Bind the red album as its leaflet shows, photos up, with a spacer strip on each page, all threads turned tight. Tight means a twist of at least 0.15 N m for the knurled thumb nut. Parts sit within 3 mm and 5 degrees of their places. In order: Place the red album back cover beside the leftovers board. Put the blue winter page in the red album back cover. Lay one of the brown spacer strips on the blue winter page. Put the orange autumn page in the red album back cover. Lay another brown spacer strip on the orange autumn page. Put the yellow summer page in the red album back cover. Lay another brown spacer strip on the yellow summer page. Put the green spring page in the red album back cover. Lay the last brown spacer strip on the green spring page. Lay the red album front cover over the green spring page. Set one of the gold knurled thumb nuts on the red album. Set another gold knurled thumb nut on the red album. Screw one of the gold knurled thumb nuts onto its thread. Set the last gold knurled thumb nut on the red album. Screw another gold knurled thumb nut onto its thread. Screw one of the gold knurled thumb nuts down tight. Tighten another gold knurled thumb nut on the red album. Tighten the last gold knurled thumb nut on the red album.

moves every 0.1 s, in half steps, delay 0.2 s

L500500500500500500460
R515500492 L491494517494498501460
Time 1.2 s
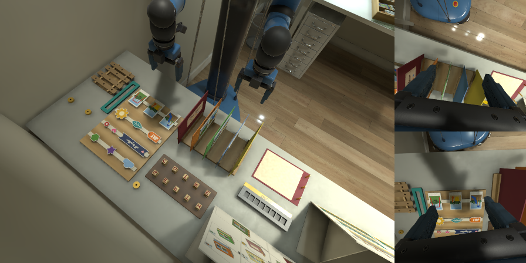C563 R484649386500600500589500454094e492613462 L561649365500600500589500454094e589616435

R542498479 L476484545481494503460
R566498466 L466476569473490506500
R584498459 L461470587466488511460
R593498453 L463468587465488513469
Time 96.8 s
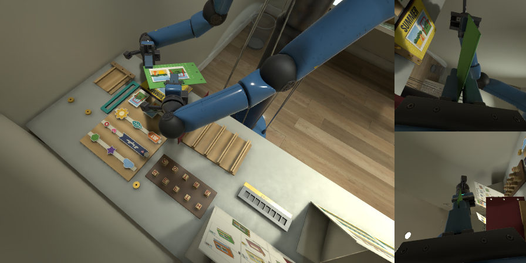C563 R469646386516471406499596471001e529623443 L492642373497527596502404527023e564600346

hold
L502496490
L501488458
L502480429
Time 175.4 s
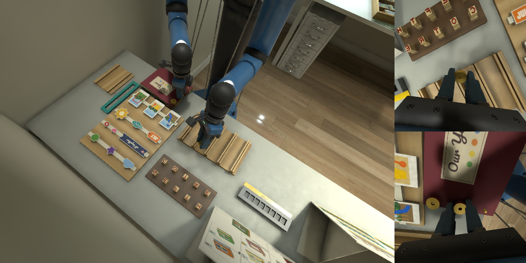C563 R498691393500600500538500592024e490642472 L520678326482594471468522592024e571642409

R500502500500616500500
R498502500500616500500
R498502500500618500500
R498502500500618500500
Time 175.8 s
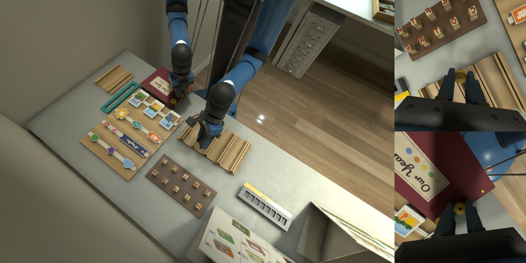C563 R498691393500600500596500529024e490642472 L520678326482594471468522592024e571642409

R498502500500618500500
R498502500500618500500
R498502500500618500500
R498502500500618500500
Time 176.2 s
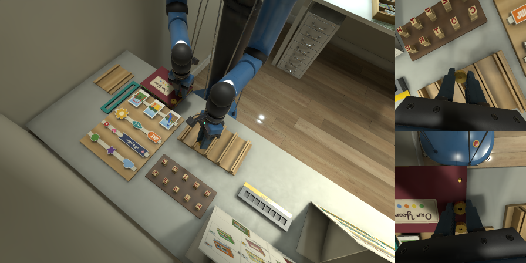C563 R498691393500600500576500434024e490642471 L520678326482594471468522592024e571642409

R498502500500618500500
R498502500500616500500
R498502500500616500500
R498502500500618500500
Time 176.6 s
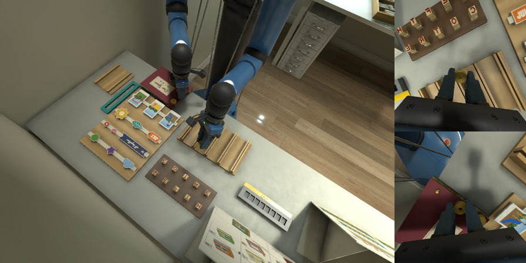C563 R498691393500600500497500400024e490642472 L520678326482594471468522592024e571642409

R498502502500618500500
R500502502500618500500
R500502502500610500510
R500502502500568500508
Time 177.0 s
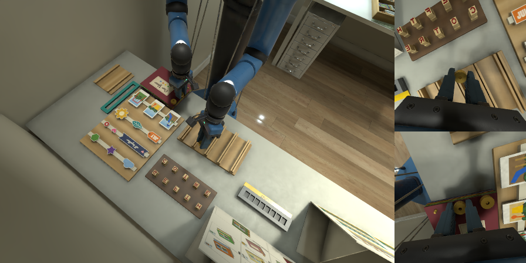C563 R498691393500600500427500431024e490642472 L520678326482594471468522592024e571642409

R500502500500524500500
hold
hold
hold
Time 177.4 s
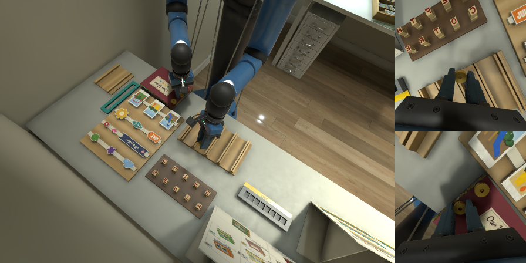C563 R498691393500600500406500467024e490642472 L520678326482594471468522592024e571642409

hold
hold
hold
R500498502500450500500
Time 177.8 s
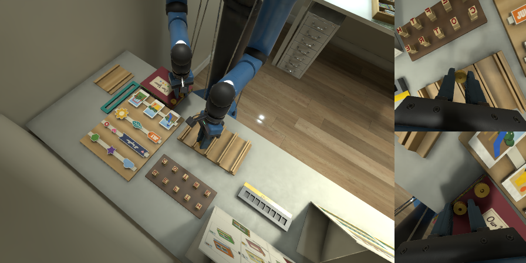C563 R498691393500600500406500467032e490642472 L520678326482594471468522592024e571642409

R500498500500402500500
R500500500500384500500
R500500500500382500500
R500500500500382500500
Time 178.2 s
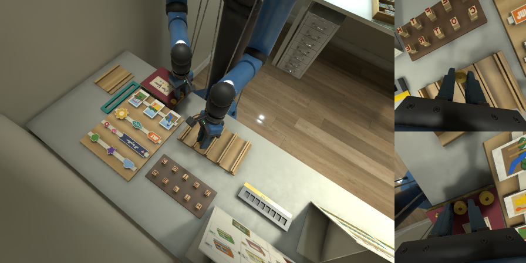C563 R498691393500600500440500420032e490642472 L520678326482594471468522592024e571642409

R500498500500382500500
R500498500500384500500
R500500500500382500500
R500500500500382500500
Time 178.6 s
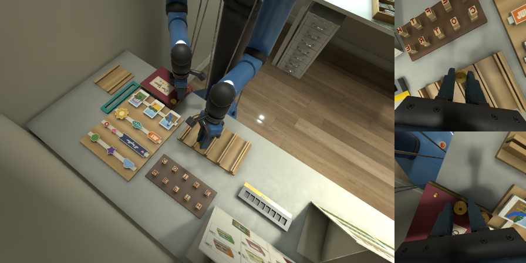C563 R498691393500600500514500401032e490642472 L520678326482594471468522592024e571642409

R500500500500382500500
R500500500500384500500
R500500500500384500500
R500500500500382500500
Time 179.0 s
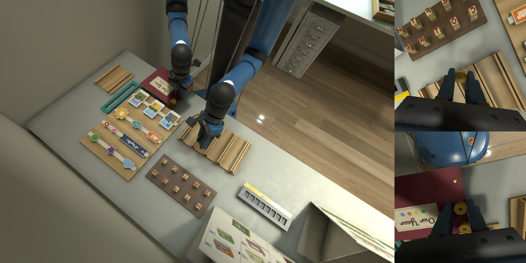C563 R498691393500600500591500458032e490642472 L520678326482594471468522592024e571642409

R500500500500382500500
R500498500500382500500
R502498500500382500500
R502500500500382500500
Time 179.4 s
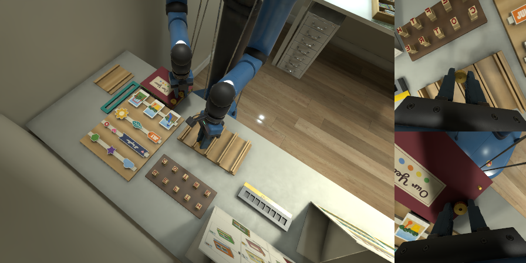C563 R498691393500600500594500534032e490642472 L520678326482594471468522592024e571642409

R500500502500384500500
R500500502500384500500
R500500500500382500500
R500500500500382500500
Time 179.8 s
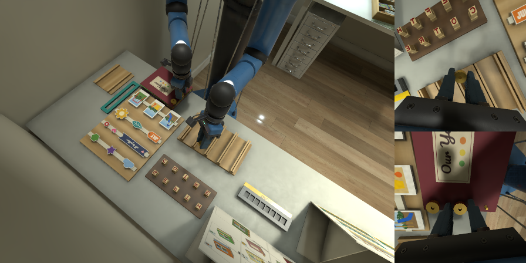C563 R498691393500600500533500595032e490642472 L520678326482594471468522592024e571642409

R500498500498382500500
R500500500498382500500
R500500500500384500500
R500500500500384500500
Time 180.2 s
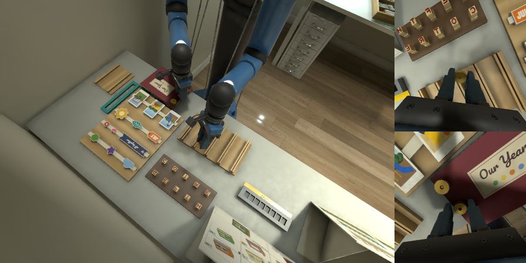C563 R498691393500600500446500584032e490642472 L520678326482594471468522592024e571642409

R500500500500390500468
R500500502500432500500
hold
R500498500
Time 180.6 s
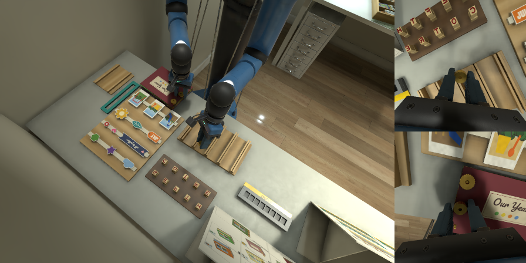C563 R498691393500600500401500516032e490642472 L520678326482594471468522592024e571642409

hold
hold
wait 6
R500498500500548500500
R500498500500598500500
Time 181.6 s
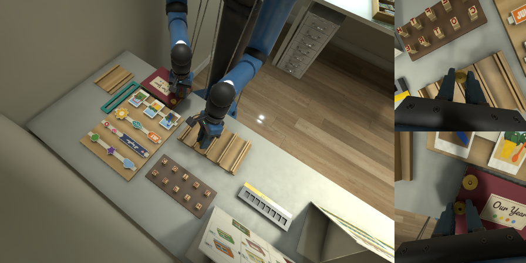C563 R498691393500600500401500515024e490642472 L520678326482594471468522592024e571642409

R500498500500616500500
R500498500500618500500
R500498500500618500500
R500498500500616500500
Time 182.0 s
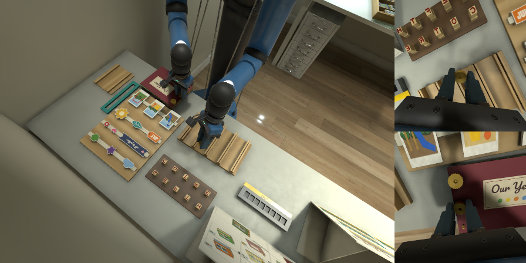C563 R498691393500600500426500567024e490642472 L520678326482594471468522592024e571642409

R502498500500616500500
R502498502500618500500
R500498502500618500500
R500498500500616500500
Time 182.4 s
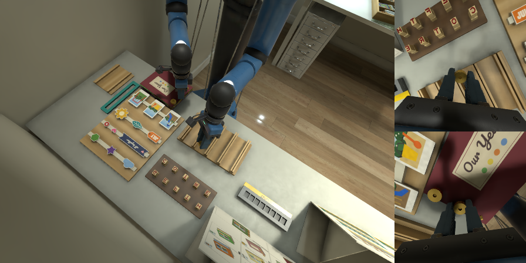C563 R498691393500600500517500599024e490642472 L520678326482594471468522592024e571642409

R500498500500616500500
R500498500500618500500
R500498500500618500500
R500498500500616498500
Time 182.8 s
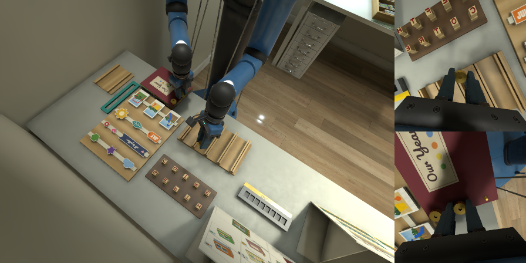C563 R498691393500600500587500549024e490642472 L520678326482594471468522592024e571642409

R500498500500616498500
R502498500500618500500
R502498500500618500500
R500498500500618498500
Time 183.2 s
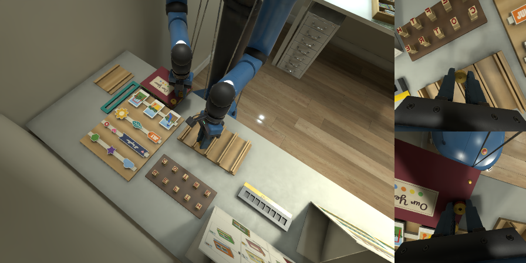C563 R498691393500600500597500474024e490642472 L520678326482594471468522592024e571642409

R500498500500618498500
R500498500500616500500
R500498500500616500500
R500498500500618500500
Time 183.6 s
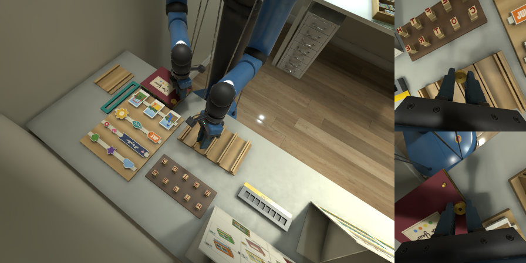C563 R498691393500600500540500408024e490642471 L520678326482594471468522592024e571642409

R500498500500618500500
R500498502500618500500
R500498502500618500500
R500498500500608500510
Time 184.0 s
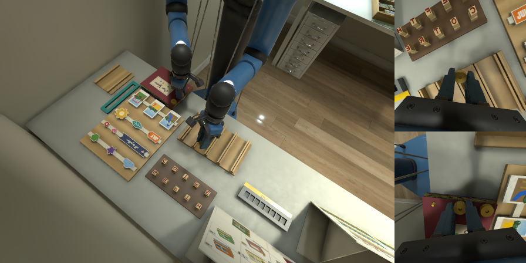C563 R498691393500600500454500411024e490642471 L520678326482594471468522592024e571642409

R500498500500568500508
hold
R502498500500504500500
hold
